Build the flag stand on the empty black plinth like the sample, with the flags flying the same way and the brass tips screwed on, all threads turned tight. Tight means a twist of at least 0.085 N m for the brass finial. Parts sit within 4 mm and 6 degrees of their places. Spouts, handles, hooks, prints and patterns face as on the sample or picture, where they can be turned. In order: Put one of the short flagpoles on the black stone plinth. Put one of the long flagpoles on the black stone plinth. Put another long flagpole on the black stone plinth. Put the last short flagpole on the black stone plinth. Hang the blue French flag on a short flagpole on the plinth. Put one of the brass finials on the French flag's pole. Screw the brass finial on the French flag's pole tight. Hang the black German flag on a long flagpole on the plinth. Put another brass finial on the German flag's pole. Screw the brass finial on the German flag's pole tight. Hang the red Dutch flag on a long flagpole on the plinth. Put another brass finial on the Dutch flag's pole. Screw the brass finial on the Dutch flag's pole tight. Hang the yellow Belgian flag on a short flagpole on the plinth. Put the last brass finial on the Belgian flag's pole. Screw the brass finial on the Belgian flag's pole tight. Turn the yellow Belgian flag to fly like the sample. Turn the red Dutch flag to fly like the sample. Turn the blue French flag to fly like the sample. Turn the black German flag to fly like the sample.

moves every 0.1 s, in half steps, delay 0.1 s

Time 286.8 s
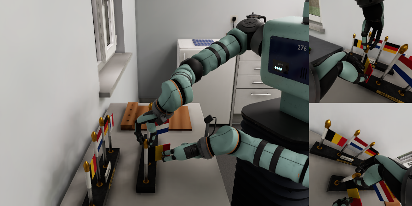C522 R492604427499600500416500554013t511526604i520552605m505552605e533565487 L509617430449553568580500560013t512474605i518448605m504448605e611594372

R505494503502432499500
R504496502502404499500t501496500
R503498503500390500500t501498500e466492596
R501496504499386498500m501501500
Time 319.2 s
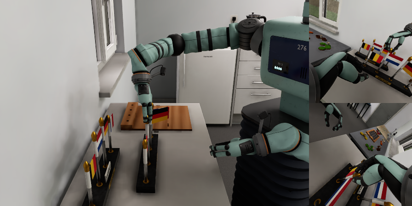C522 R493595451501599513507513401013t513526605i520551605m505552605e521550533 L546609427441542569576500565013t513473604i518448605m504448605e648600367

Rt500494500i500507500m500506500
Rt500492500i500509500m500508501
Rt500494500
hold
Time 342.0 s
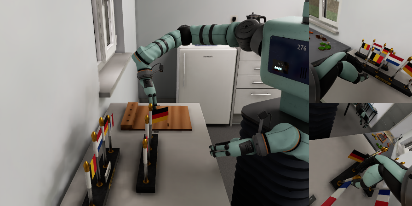C522 R495605497501599512519511402031t513518605i520561606m506561605e535545568 L546609427441542569576500565013t513473604i518448605m504448605e647600367

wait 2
R503498500
R503498503
R503496503
R503496503
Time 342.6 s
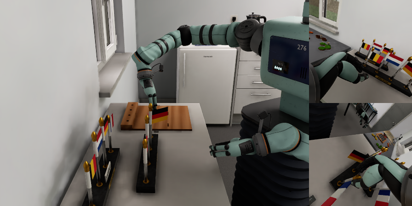C522 R495605497501599512519511402031t513518605i520561606m506561605e535545568 L546609427441542569576500565013t513473604i518448605m504448605e647600367

R503496503
R503496503
hold
hold
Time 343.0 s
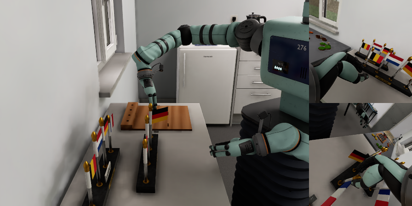C522 R495605498501599512519511402031t513518605i520561606m506561605e535545568 L546609427441542569576500565013t513473604i518448605m504448605e647600367

R501498502
R503498503
hold
hold
R503496503
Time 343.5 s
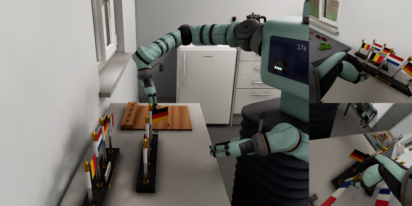C522 R495605498501599512519511402031t513518605i520561606m506561605e535545568 L546609427441542569576500565013t513473604i518448605m504448605e647600367

hold
R503496503
R502496506
hold
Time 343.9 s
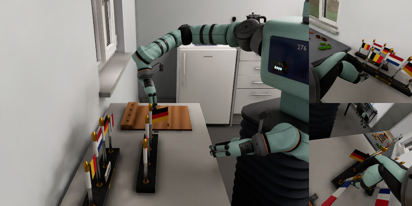C522 R495605499501599512519511402031t513518605i520561606m506561605e536544569 L546609427441542569576500565013t513473604i518448605m504448605e647600367

hold
hold
R501496502493500501500t500503500i500498500m500499500
R498494507487498503500t500507498i500496499m500497499
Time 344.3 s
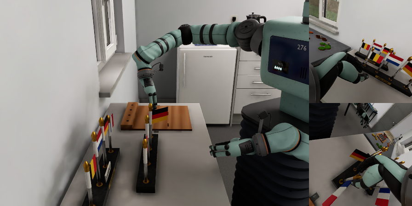C522 R495605500501599512519511402031t513518605i520561606m506561605e536544569 L546609427441542569576500565013t513473604i518448605m504448605e647600367

R496494508486498502500t500502500i500499500m500499500
R498494507487500500500t500505499i500498500m500498500
R500494503493502501500t500499500
R501496502497504500500t500503500i500495500m500493500
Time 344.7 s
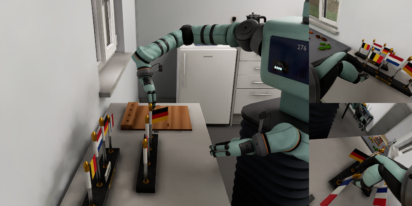C522 R494605501500600502520501402024t513522604i520559605m506559605e538545572 L546609427441542569576500565013t513473604i518448605m504448605e647600367

Ri500495500m500491500
Ri500495500m500495500
R502496499501498502500t500503500i500495500m500496500
Ri500496500
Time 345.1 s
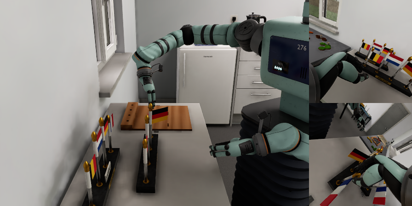C522 R494605501500600500518500402015t513525604i520553605m506552605e539545572 L546609427441542569576500565013t513473604i518448605m504448605e647600367

Rt500503500
R504498499500498500500t500502499
R503498497503498500500t500506498i499497498m499497498
R502496496506500500500t500510497i499495498m499495498
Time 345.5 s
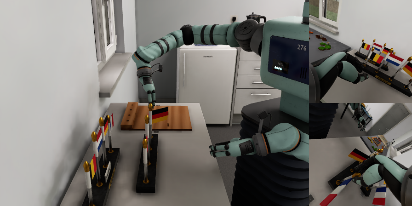C522 R494605501500600501519501402012t513526604i520550606m506551605e538545572 L546609427441542569576500565013t513473604i518448605m504448605e647600367

R502496493510500499500
R504496492514498498500
R502496493513498500500i499495499
R502496496508500501500
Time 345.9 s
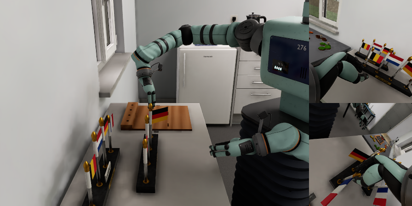C522 R494605500500600508520508402010t513527604i520549605m505550605e536545569 L546609427441543569576500565013t513473604i518448605m504448605e647600367

R503496500506500500500
hold
hold
hold
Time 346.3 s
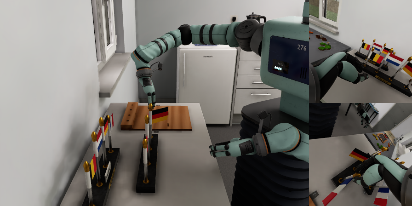C522 R494605500500599512521512403010t513527604i520549605m505550605e535544568 L546609427441542569576500565013t513473604i518448605m504448605e647600367

R502496499t500505499i500498499m500498499
Rt500501500i500499500m500499500
Rt500499500i500501500m500501500
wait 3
Rt500499500i500502500m500502500
hold
hold
Rt500501500i500503500m500502500
hold
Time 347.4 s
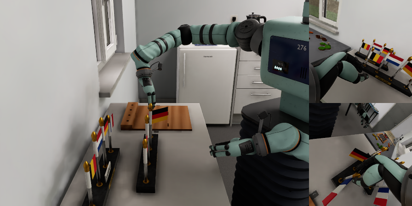C522 R494605500500599512520512403016t512524604i520552605m505552605e535544568 L546609427441542569576500565013t513473604i518448605m504448605e647600367

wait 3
R503496500
hold
hold
R501496502
hold
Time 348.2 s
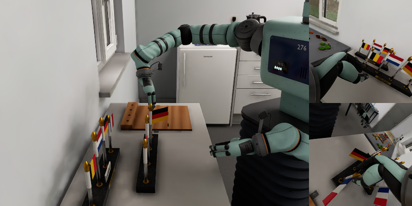C522 R494604500500599512521512403017t513525604i520554605m505554605e535544568 L546609427441542569576500565013t513473604i518448605m504448605e647600367

R503498500
hold
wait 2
Rt500498500i500501500m501502500
hold
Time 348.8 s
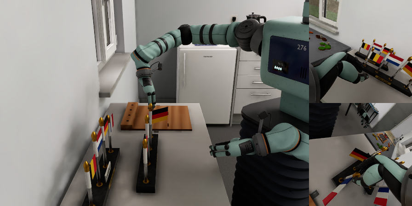C522 R494605500500599512520512403017t513525604i520554605m505554605e535544568 L546609427441542569576500565013t513473604i518448605m504448605e647600367

Rt500495500i500504500m500504500
R503496500
hold
Rt500499500
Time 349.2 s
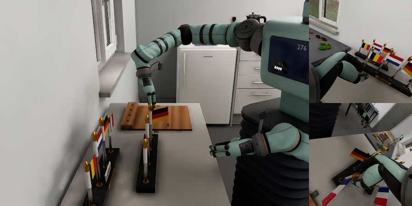C522 R494605500500599512520512403025t512520604i520558605m505558605e535544568 L546609427441542569576500565013t513473604i518448605m504448605e647600367

Rt500497500i500503500m500503500
hold
hold
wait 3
R502478499
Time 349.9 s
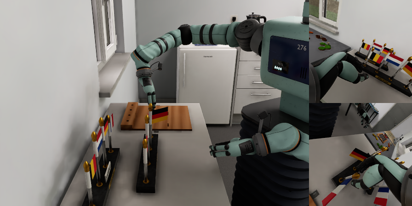C522 R494605500500599512520512403031t512517604i520561605m505561605e535544568 L546609427441542569576500565013t513473604i518448605m504448605e647600367

R503458497
R505448493494508500500
R504444486490520501500e510470512
R502444475487534500500e512468514
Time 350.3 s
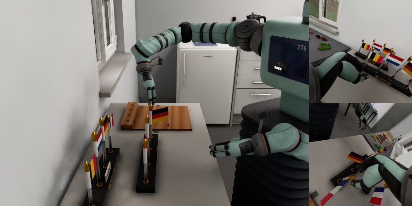C522 R494598499500599511518510402031t512517604i520561605m505561605e536541570 L546609427441542569576500565013t513473604i518448605m504448605e647600367

R504446465484544500500
R504450455488550502500
R503450448494554502500
R505464441497556503500
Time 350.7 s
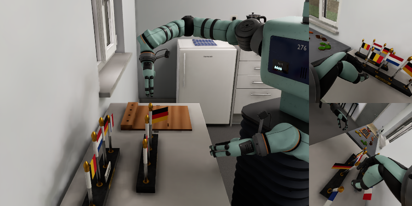C522 R494586492501600501486501401031t512517604i520561605m505561605e538534572 L546609427441542569576500565013t513473604i518448605m504448605e648600367

R507482440500554503500
R506510451501552502500
R503534466498548501500
R501542483498532501500
